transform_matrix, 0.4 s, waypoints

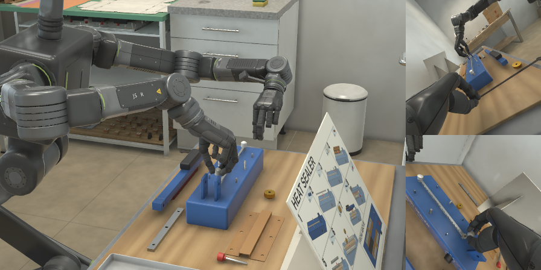R 537 -221 123, 0 0 -100, 98 19 0, 6, tips 15 35 124, 24 55 125, 6 57 125, -10 42 56, -22 42 51. L 603 119 70, -6 -37 -93, 15 91 -38, 0, tips 13 -42 124, 23 -48 125, 6 -53 124, -10 -42 60, -22 -41 54. Base. Camera 736 -1506 753, -16 91 -39, 98 17 -1
right matrix: -0.188 0.982 -0.003 0.537 0.982 0.188 0.001 -0.221 0.001 -0.003 -1.000 0.123; gripper: 0.006; thumb: 0.015 0.035 0.124; index: 0.024 0.055 0.125; middle: 0.006 0.057 0.125; ring: -0.010 0.042 0.056; little: -0.022 0.042 0.051
left matrix: -0.987 0.145 -0.064 0.603 0.159 0.915 -0.372 0.119 0.004 -0.377 -0.926 0.070; gripper: 0.000; thumb: 0.013 -0.042 0.124; index: 0.023 -0.048 0.125; middle: 0.006 -0.053 0.124; ring: -0.010 -0.042 0.060; little: -0.022 -0.041 0.054
base: 0.000 0.000 0.000

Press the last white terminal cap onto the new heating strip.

right matrix: -0.189 0.982 -0.002 0.537 0.982 0.189 0.001 -0.220 0.001 -0.002 -1.000 0.117; gripper: 0.000; thumb: 0.016 0.048 0.120; index: 0.023 0.050 0.123; middle: 0.005 0.049 0.122; ring: -0.010 0.043 0.056; little: -0.022 0.041 0.051
left matrix: -0.987 0.145 -0.064 0.603 0.159 0.914 -0.373 0.119 0.005 -0.378 -0.926 0.069; thumb: 0.015 -0.045 0.123; index: 0.024 -0.049 0.125; middle: 0.006 -0.052 0.124; ring: -0.010 -0.041 0.059; little: -0.021 -0.041 0.054
